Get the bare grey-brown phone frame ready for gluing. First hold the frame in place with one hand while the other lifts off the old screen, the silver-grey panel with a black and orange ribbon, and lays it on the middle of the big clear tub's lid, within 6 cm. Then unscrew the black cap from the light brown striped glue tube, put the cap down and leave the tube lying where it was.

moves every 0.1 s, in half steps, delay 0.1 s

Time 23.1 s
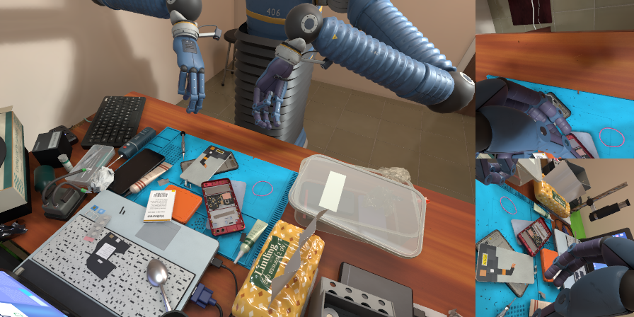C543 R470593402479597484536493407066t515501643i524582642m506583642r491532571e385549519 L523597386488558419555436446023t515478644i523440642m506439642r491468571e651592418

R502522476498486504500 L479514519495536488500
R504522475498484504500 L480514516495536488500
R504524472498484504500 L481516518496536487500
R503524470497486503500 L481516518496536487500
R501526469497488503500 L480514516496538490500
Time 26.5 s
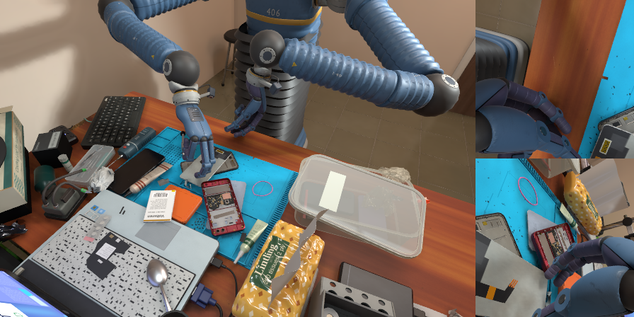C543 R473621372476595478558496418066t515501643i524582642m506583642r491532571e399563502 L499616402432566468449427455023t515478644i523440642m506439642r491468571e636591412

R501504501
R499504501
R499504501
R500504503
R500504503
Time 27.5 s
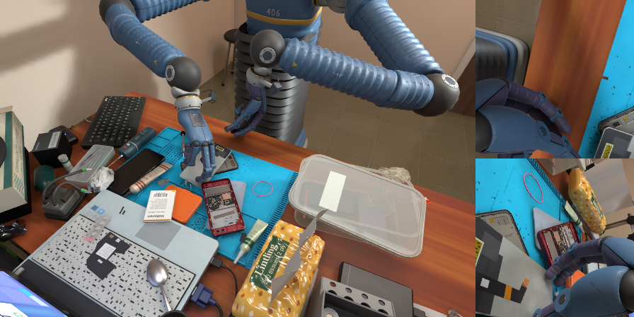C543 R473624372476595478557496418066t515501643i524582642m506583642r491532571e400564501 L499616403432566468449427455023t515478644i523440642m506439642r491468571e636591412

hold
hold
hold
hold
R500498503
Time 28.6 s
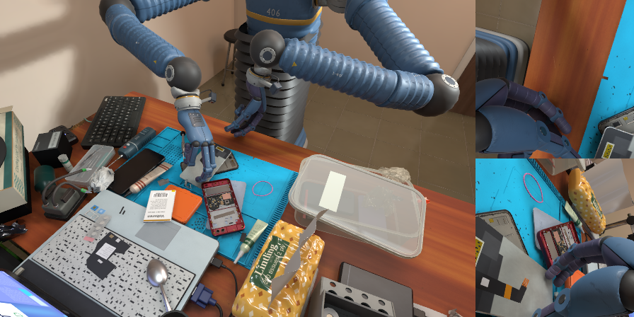C543 R473624372476595478557495418067t515501643i524583642m506583642r491532571e400565501 L499616403432566468449427455023t515478644i523440642m506439642r491468571e636591412

hold
L481508491500498500500
R500502503 L461520479
L454524474500498500500
R498504504503500500500 L458518476
L464508479499498501500
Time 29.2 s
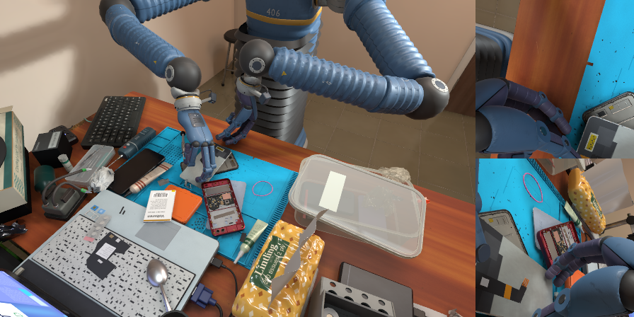C543 R473624372476595478557495418066t515501643i523582642m506583642r491532571e400565501 L491620398433567467449427454023t515478644i523440642m506439642r491468571e630593411

R500502503 L468502480
L469498485
L472498485
Ri502500501 L483496491
L493496498m501500500
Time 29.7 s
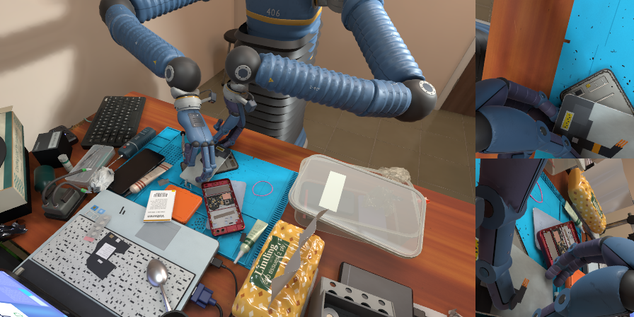C543 R473624372477595478557495418066t515501643i523583642m506583642r491532571e400565501 L483621392433566467450426454024t515478644i524439643m506439642r491468571e621594410

hold
Lt500498500
Lt500495500
hold
Lt500495500
Lt500496500
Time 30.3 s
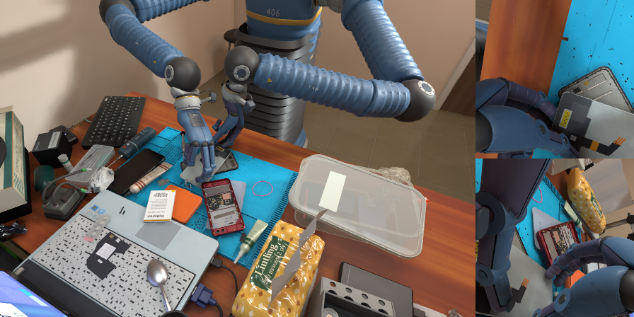C543 R473624372476595478557495418066t515501643i524582642m506583642r491532571e400565501 L483621392433566467450426454017t515471644i524439643m507439642r491468571e621594410

Lt500496500
Lt500496500
Ri501501500
Lt500497499
hold
Lt500497499
Lt500495500
Lt500498500i500502499m500502499
Lt500495500i500504499m499504499r500500497
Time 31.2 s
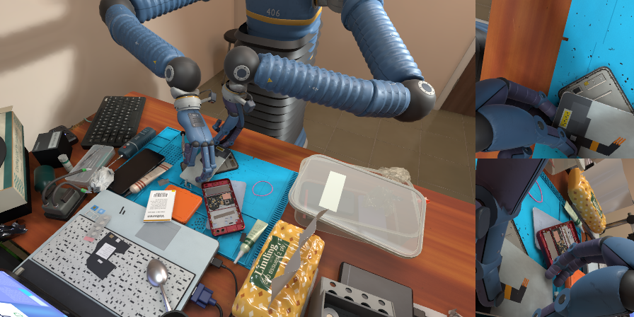C543 R473624372476595478557495418067t515501643i524583642m506583642r491532571e400565501 L483621392433566467450426454009t515463644i524439642m507439642r491468571e621594410

Lt500492499i499506498m499506498r500500496
Lt500490499i499506498
Lt501490499i499506498m500506498r500499496
Li499506499m500506498r500499496
hold
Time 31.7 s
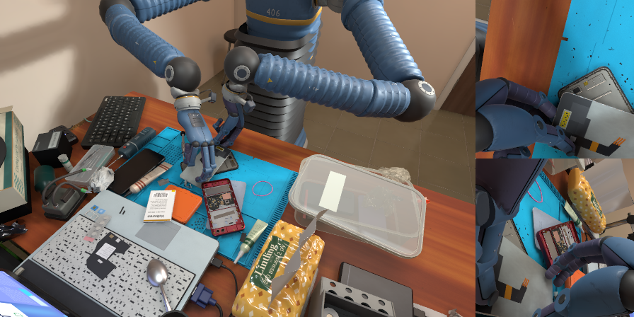C543 R473624372476595478557495418067t515501643i524583642m506583642r491532571e400565501 L483621392433566466450426454004t515461643i523442642m506442642r491468565e621594410

Lr500499497
Lr500499497
Lr500499497
Ri501501501 Lr500499497
hold
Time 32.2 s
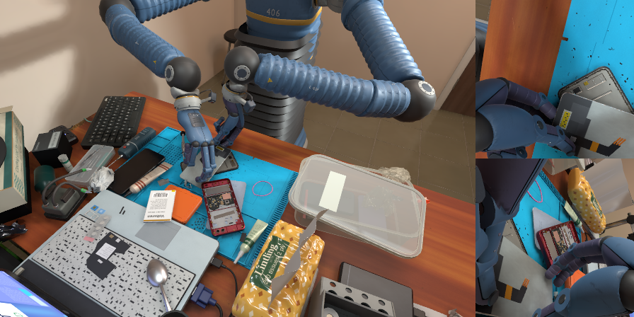C543 R473624372476595478557495418067t515501643i524583642m506583642r491532571e400565501 L483621392433566466450426455003t515461643i523442642m506443642r491466560e621594410

Lr500498498
R498502504500500500500
R497500506492500494500
R495496507485500487500
R493494510479500484500
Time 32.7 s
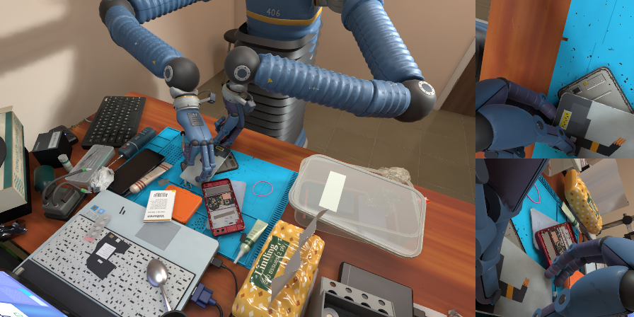C543 R473624372479594474556490418067t515501643i524583643m506583642r491532571e399566503 L483621392433566466450426455003t515461643i523443642m506443642r491464558e621594410

R493496510479500484500t500498500 Lt501489498i500505498m500506498
R498502507488500490500i499499499
hold
hold
Rt502499500
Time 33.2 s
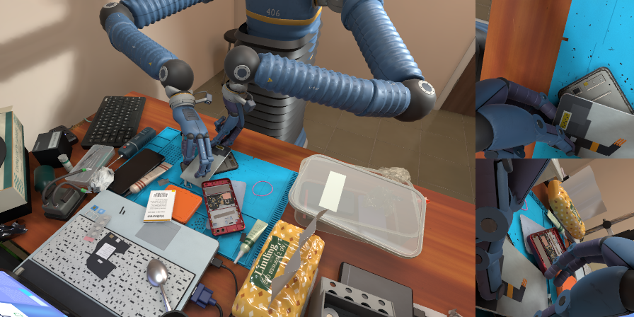C543 R473623372488593464555477420068t513500643i524583642m506583642r491532571e394573509 L483621392433566466450426455002t515460643i524444642m506443642r491464558e622594410

R497504503499500499500
hold
Rt502499500 L500496503499500499500
L502494509493500498500
Rt502498499 L505490514485498498500
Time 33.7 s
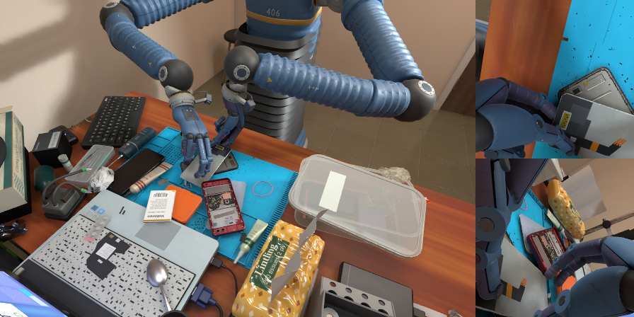C543 R473623372488593464555476420068t514500643i524583642m506583642r491532571e394573509 L483621393433566465450425456002t515460643i524444642m506443642r491464558e622594410

L509486522479498498500
Rt503499500 L513482526477498499500t501489498i499506498m500507497
Rt503498500 L524476532483494505500
L533468535488490511500
L541460527491486511500
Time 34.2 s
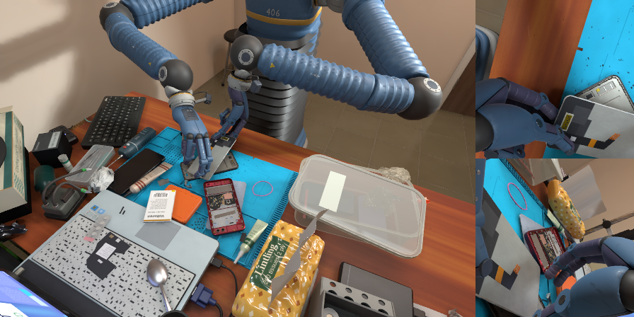C543 R473623372488593464555476420068t515500643i524583642m506583642r491532571e394573509 L488617398434558453453418467000t515459643i524444642m507445641r491464558e625592410

L546452515493482510500
L555444495491476508500
L563436483491470508500
L567434476493466507500
Rt502501500i500498500m500498500 L568438470493464507500
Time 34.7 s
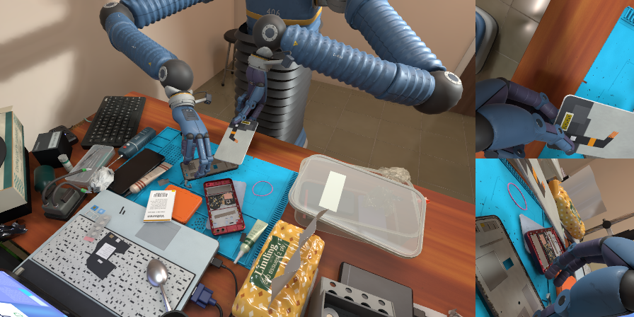C543 R473623372488593464555476420068t515500643i524583642m506583642r491532571e394573509 L503603397441548435468412465000t515459643i524444642m507445641r491464558e637589412

R497496506t501505500i500495500m500495500 L567448460493464504500
R494484505t500508501i500492500m500492500 L567460452494464503500
R490472507497498500500t500510501i500490500m500490500 L567474440499464501500t501489499i499506499
R486464508497496503500t499505500i500490500m500490500 L566486433500466500500
R481470509495492507500t500505500i500495500m500495500 L564492427499466499500
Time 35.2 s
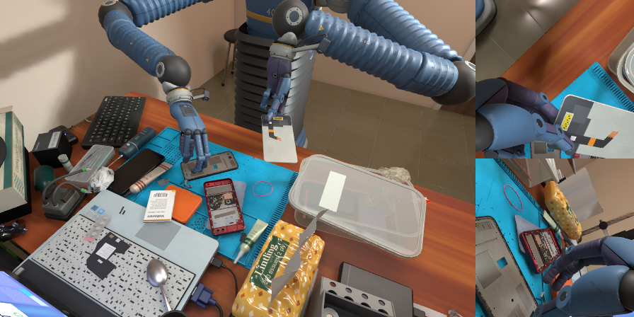C543 R471619373488592463556476421049t515509644i524573642m506573642r491532571e393572510 L522592382465544417483410460000t515459643i524444642m507445641r491464558e647582413

R476482509493488510500t500501500i500501500m501500500 L561496427499466499500
R473496509491486511500t500511501i500496499m500496499r500500498 L562498426500466500500
R474500507491486511500t500501500i500499500m500499500r500500499 L561500425500466500500
R477502508491486511500t500507501i500497500m500497500 L558498427500468500500
R477504508491486511500t500497500i500500501m500500501r500500501e491488511 L555498433500470500500t502489498i499507497
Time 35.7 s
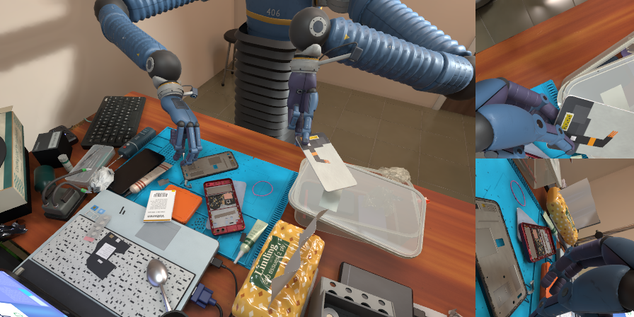C543 R464617374484588455568477430036t515517645i524568642m506568642r491532570e388568516 L543593359494544410497410456000t515459643i524444643m507445641r491464558e655580416

R477504508491486511500 L546498447499476499500
R476500506491486511500t500496499 L533498462499482499500
R480504508494488511500 L521502475500486500500
R483502505494490508500 L515508481500490500500
R488502505497492506500 L509516492
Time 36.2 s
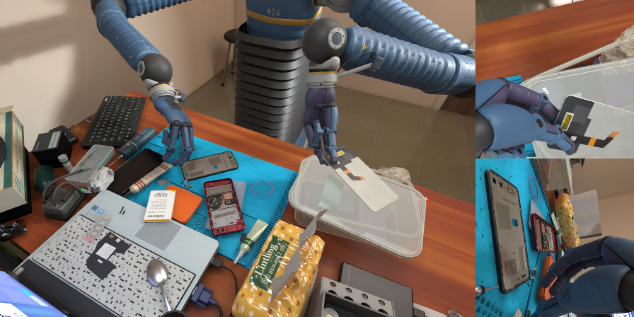C543 R459618375481583447577479440038t515515644i524568642m506568642r491532571e386565519 L552594349509544411504410456000t516459643i524445642m507446641r491464558e657579417

R491500505497496503500 L504520499499498499500
R494496503497498503500 L501510501
L499500501
hold
hold
R503504500 L500502503
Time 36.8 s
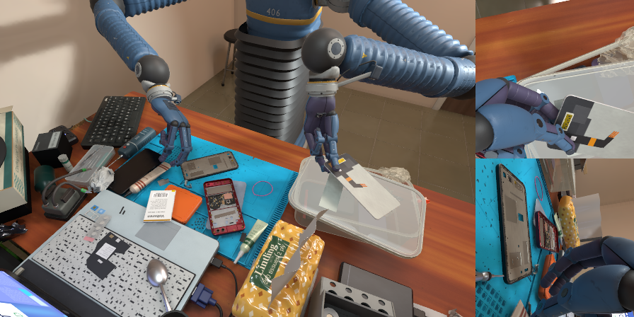C543 R457619375481581445579480443037t515515644i524568642m506568642r491532571e385564520 L553597348510544411504410456000t516459643i524445642m507446641r491464558e657580417

R504510499 L500508503500500503500
R503514500 L500512503
R501512501 L500510503501500501500t501492499i499505498m499503499
R500508503 L499504501508500500500t500497500i500502500m500501500
R500504503 L499498499517500501500t500501500i500499500m500499500
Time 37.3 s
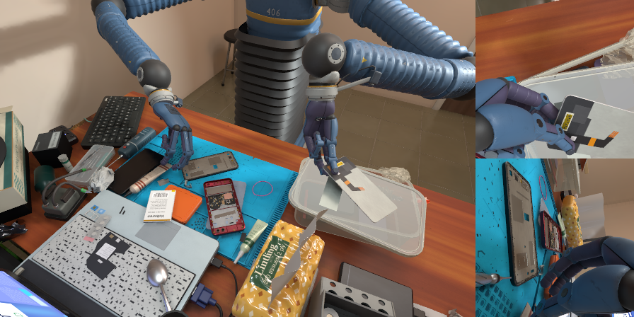C543 R458622374481581445579480443037t515515644i524568642m506568642r491532571e385566519 L553600348510544411505410456000t516460643i524445642m506446641r491464558e658581418

R497500503 L499496496521500502500m500498500
R496498504 L500496494522500504500
R491498508 L502494493521500502500t500501500i500499500m500498500
R487498509 L502492493523500501500t500503501i500497500m500497500
R483498508 L499492493523500501500t500510502i500493500m500492500r500502503
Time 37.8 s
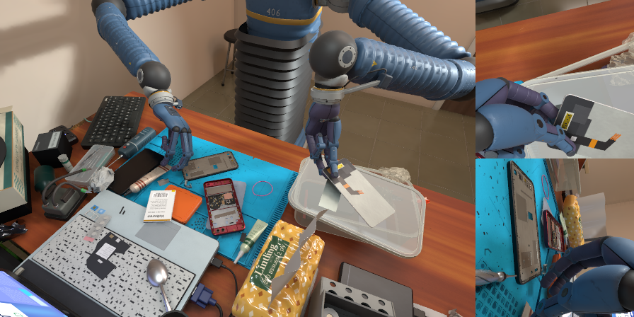C543 R457623375480581445579480443037t515516644i524568642m506568642r491532571e385567520 L553601347508560421507420440003t516461643i524443642m506443642r491464558e655581416

R483498502t500498500 L499494493522500504500t500517501i500490499m500490500r500502506
R481498491t500497500 L500494492522500504500t499517501i500489500m500489501r500502506e485484489
R478500479t500496500 L502494490521500502500t499515500i500490500m500488501r500501507e488468487
R476500471 L502496493521500502500t499511499i500492500m500486500r500502506e488464487
R475500464 L499498496523500501500m500488500r500502505e486468488
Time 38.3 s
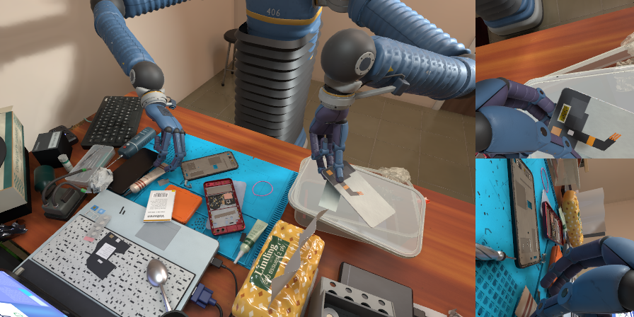C543 R452623373480581445579480442038t515515644i524568642m506568642r491532571e384565521 L553601345507576435509435425035t515481645i524430642m506431642r491467565e651577414

R473496459 L499496496523502501500t500503500m500489500r500501503e486468488
R473496462 L499494499521502502500e483472488
R476498465 L497494511513500502500
R476496468 L492494527m500499501
R481498474t499499499e518502475 L490496534m500504501
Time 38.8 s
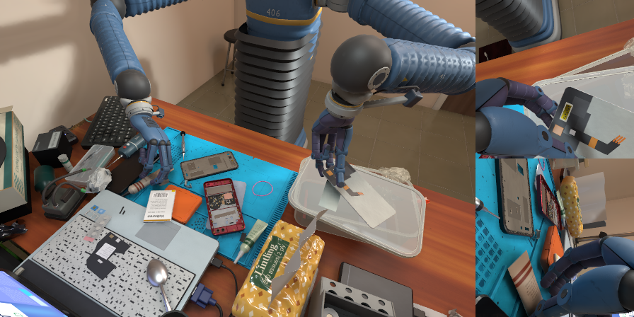C543 R445623362481581445579480443038t515514645i524568642m506568642r491532571e388562515 L553602345505587451509450414050t514487644i524425642m506418642r491468570e649569411

R489496480e516502479 L490494534t500499500i500502501m500500501
R499496487 L490486534t500496500i500505500m500503500
R506496492 L487472536501498501500m500506500
R506496497 L473460541503494506500i500506500m500510500
R503490500t499500500 L454454542504490513500i500505500m500511500e478494491
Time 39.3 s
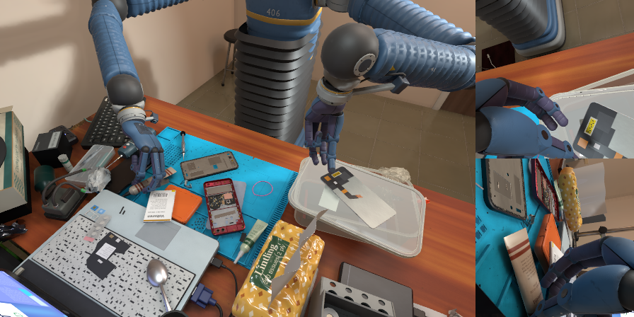C543 R443624357481581445579480442039t515514644i524568642m506568642r491532571e391561511 L550599354505587451510450414043t515484645i524429642m506422642r491468570e651569412

R501472504 L436468531506484519500t500497500i499502500m500500499e467502487
R500454511500502497500t499500500 L426486520508478523500t501493501i499503499m500501499r500500498e462516489
R498446521503506492500t500501500 L420498514509476527500t500501500i500501500m500503500r500500501e461528490
R495446527506510486500t501502500i500498500m500498500 L419498512510476529500t500499500i500502500m500504500r500501500e463528493
R490450534508514479500t501505500i500494500m500495500 L422502512509476527500t500505499i500500501m500504500r500500501
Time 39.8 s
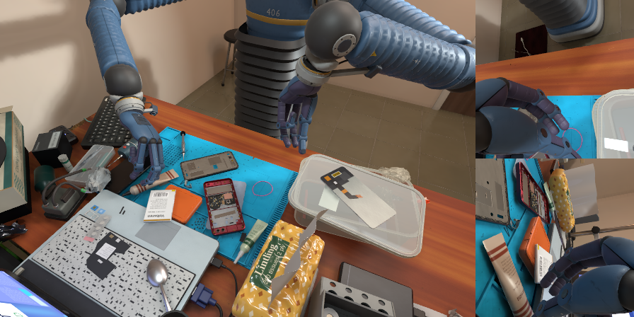C543 R443616359482582446578479441039t514514644i524568642m506568642r491532571e389558512 L533594361497590456532459415031t515479645i523434642m506430642r491468569e644571410

R489450538508516473500t501505500m500495500 L422500512509474527500
R490456542511518471500t500505500m500495500 L422502512509476527500
R490454539511518471500t500505500i500497499m500497499e480488529 L419502512509476527500t500501500
R488452541511520471500t500514500i499493497m500493497r500500497 L422502512507476529500
R490452542511520471500t500501500i500499500m500499500r500499500 L422502512507476529500e472534502
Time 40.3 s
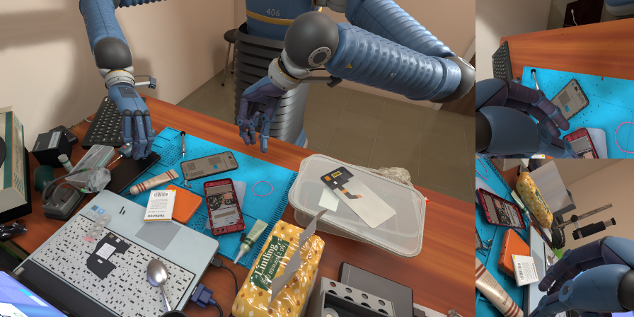C543 R441604368494589455561468428025t515521644i524561642m506562642r491532571e383553521 L511595364484591462559478422034t515483644i523434643m506434642r491468570e636579409

R487452542511520471500i500502501m500501501r500500501 L419502512507476529500e469534502
R487452542511518471500r500500502 L415506514509476527500e462540503
R487456542513518469500t500497500 L408514509507478526500e452544501
R487454539511518471500 L401518505506480524500e442542502
R488456541512520472500 L400526500505482520500
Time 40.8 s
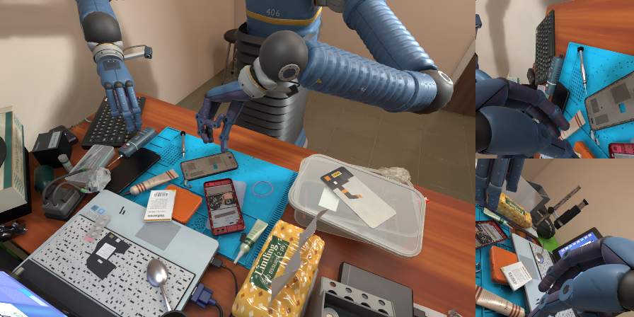C543 R439593379512593465537463415023t515523644i523561642m506561642r491531571e377549532 L487598366470589465578501437034t515483644i523434643m506434642r491468570e627587409

R487452542511520471500 L400530495504486516500
R490454542511518471500 L401536490
R487456542511518471500 L404542485498498504500
R488454541511520471500e487486533 L407542482
R488456541511520471500 L414542484
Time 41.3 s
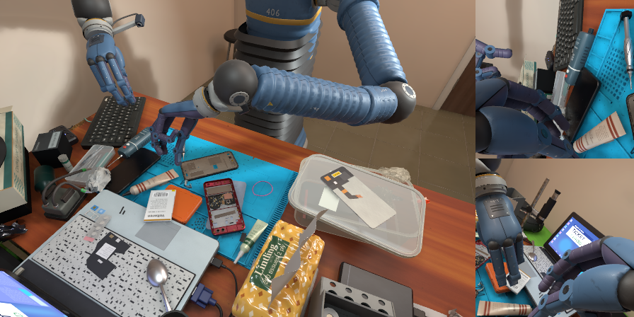C543 R437581390531590471511466407024t515522645i523561642m506561642r491531571e372546542 L460607364464586465583512445034t515483644i523434643m506434642r491468570e606595409

R491454541511518474500 L431532487499500501500
R493460539511516474500 L451524491
R494466532509514478500 L476510495
R496476522506510486500 L494500497
R500486511503506492500
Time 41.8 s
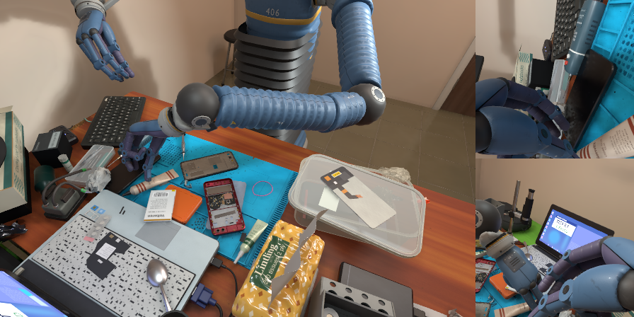C543 R434571400548583472488475404024t515522645i523561642m506561642r491531571e369543553 L443615361464586465583513446034t515483644i523434643m506434642r491468570e590598410

R503492503
R503496500500500500500
hold
L503496503
hold
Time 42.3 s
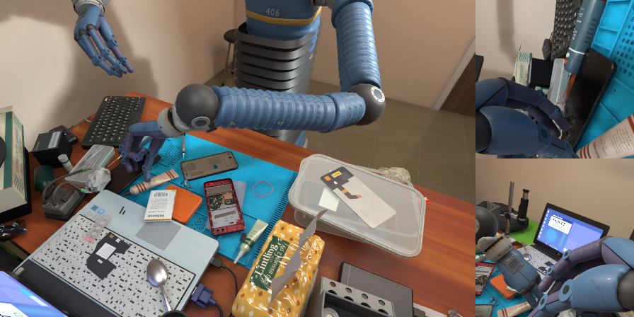C543 R434569402551582472485477404024t515522645i523561642m506561642r491531571e368543555 L443615361463586464583513445034t515483644i523434643m506434642r491468570e590598410

R506496500
R507496499
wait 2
R504496502
hold
L501498499500502500500
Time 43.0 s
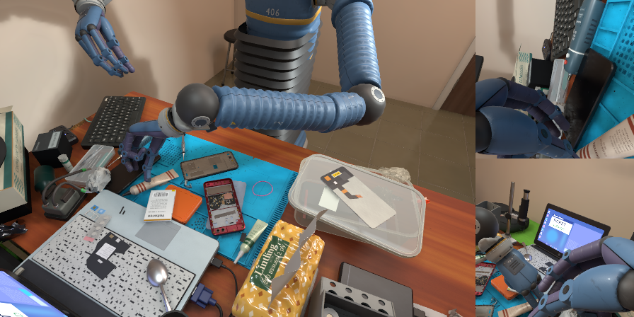C543 R435569401551582472485477404024t515522645i523561642m506561642r491531571e368543554 L443615361463586464583513445034t515483644i523434643m506434642r491468570e590598410

L502502493500508500500
L502508487500518500500
L502512482500526500500
L501514480500528500500
L499514484500524500500e463492501
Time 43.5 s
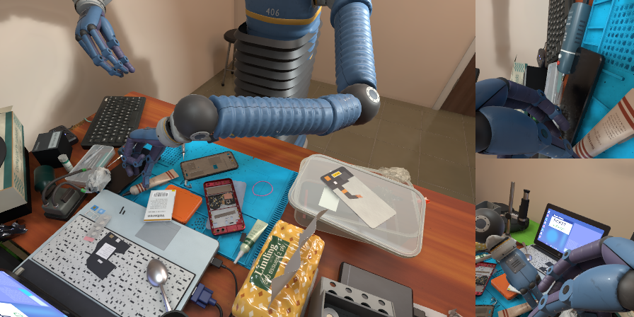C543 R434569401551582472485477404024t515522645i523561642m506561642r491531571e368543554 L443618358459586470574512434034t515483644i523434643m506434642r491468570e587598411

L501514486500518500500
L502514493500510500500
L501514499500504500500
L501514499
L501512499
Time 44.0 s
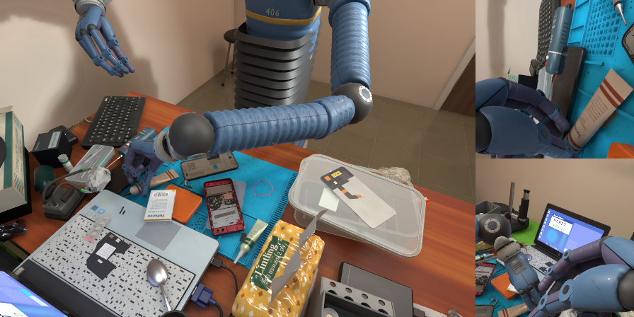C543 R434569402551582472485477404024t515522645i523561642m506561642r491531571e368543554 L442623355456586475566512426034t515483644i523434643m506434642r491468570e582597411

L503506500
L503500500
Lt500499500i500502499
Lt500496500i500505499m500504500
L501496501t500495500i500506499
Lt500495500m500504500
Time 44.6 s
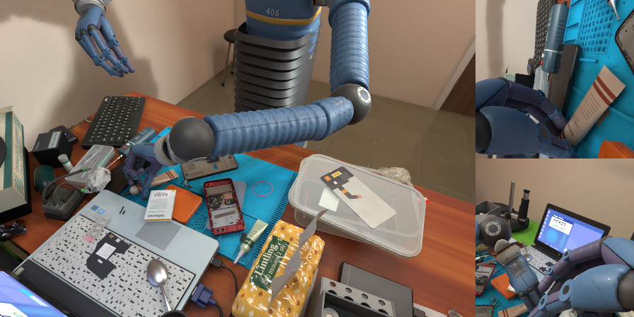C543 R434569402551582472485477404024t515522645i523561642m506561642r491531571e368543554 L442625355456586475566512426032t515482644i523436642m506435642r491468570e581598412

Lt500495500i500498500m500504500
Lt500499500i500499500m500499500
Lt500496500i500502499m500501499
Lt500492500i500505499m500504498r500499497
L503496503t500489501i499506499m500506498r500500496
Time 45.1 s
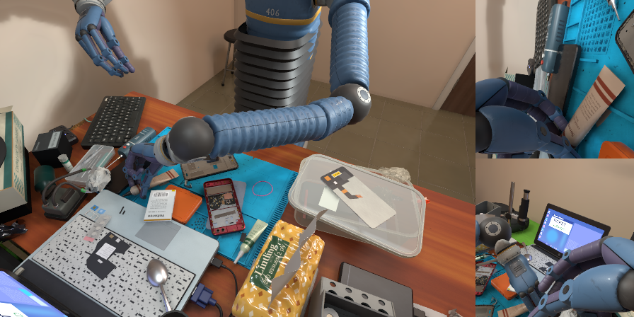C543 R434569401551582472485477404024t515522645i523561642m506561642r491531571e368543554 L442625355456586475566512426025t515478644i524438642m506437642r491468570e581598412

Lr500500496
Lt501490500i499507498m500505498r500499496
L501496501r500499496
hold
Lt502491500m500505499r500499497
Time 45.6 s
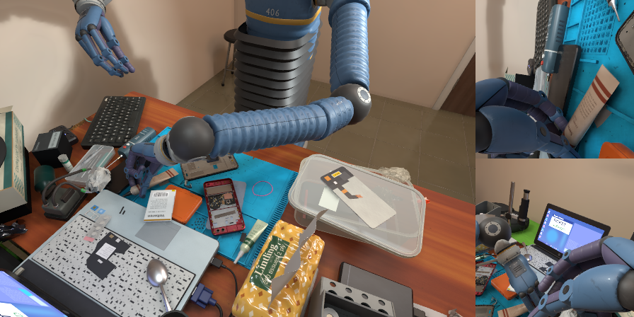C543 R434569401551582472485477404024t515522645i523561642m506561642r491531571e368543554 L442625355456586475566512426021t514475645i524439642m506439641r491467564e581598412

Lr500499497
hold
Lm499504499r500499497
hold
hold
Lr500499499
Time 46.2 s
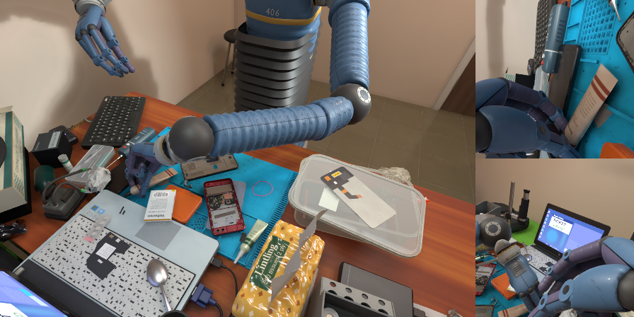C543 R434569402551582472485477404024t515522645i523561642m506561642r491531571e368543554 L442625356456586475566512426021t515475645i524439642m506440642r491465558e581598412

hold
L506496500
hold
hold
hold
R506498500 L504488504
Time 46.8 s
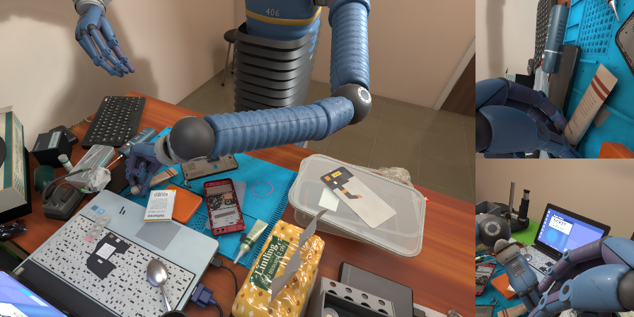C543 R434569402551582472485477404024t515522645i523561642m506561642r491531571e368543554 L442625355456586475566512426021t515475645i524438642m506440642r491464558e582598412

R506498500503502500500 L505480506
R508500500 L507474507
R508500500501504499500 L507472510
R510502502501504499500 L511466517
R510500502501504499500e503492492 L515454525499500501500
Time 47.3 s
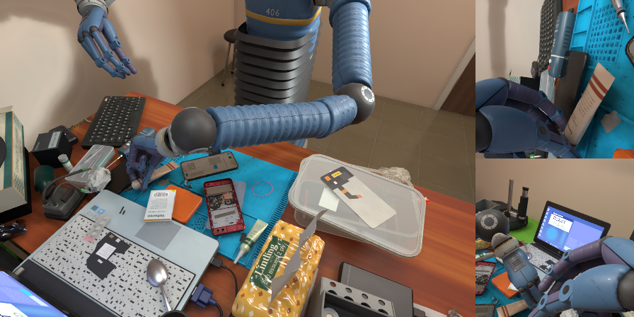C543 R436570401551582472483478404024t515522645i523561642m506561642r491531571e369543553 L443620357456586475566512426021t515475645i524439642m506440642r491464558e583598411

R511500500503504500500e503496489 L523442536491502502500
R513500499504504499500e503500486 L528434548484504506500e547494492
R514504501504506499500 L528448551477506510500i498508497m501502499e554502496
R513502499501506499500 L524462543470506514500e554510502
R514506501503506497500 L520480539467506514500
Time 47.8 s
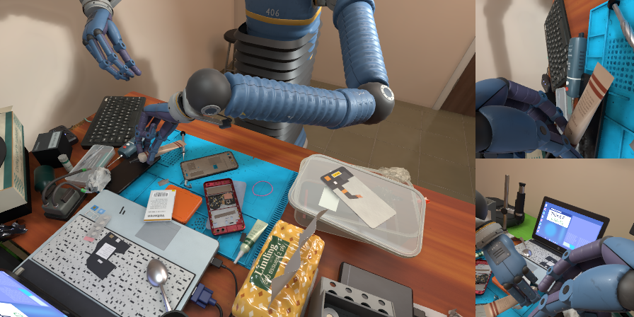C543 R438572401550582472478481404024t515522645i523561642m506561642r491531571e369540552 L449605368449577462563503422021t515475645i523439642m506440641r491464558e598597409

R516506499504508499500 L517486533467508514500
R516504499504508499500 L516488532467508514500
R516504499504506499500 L517490530467506514500
R516504499506506497500 L516490529467508514500
R516504499506508497500 L514492527467508514500
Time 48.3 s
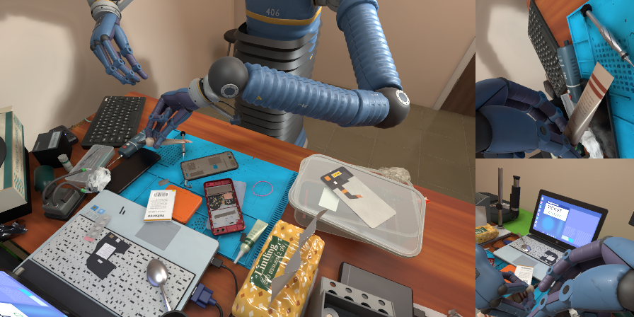C543 R441574401550582473472486405024t515522645i523561642m506561642r491531571e370540550 L452602375438557446559488420021t515475645i523439642m507440641r491464558e608601411

R516506499504508499500 L514494527468506516500
R517506501504508499500 L514494527468506516500
R517504501504508499500 L514492527467508514500
R514504501504506499500 L514494527466508513500
R511504500503506497500 L512494527467506514500
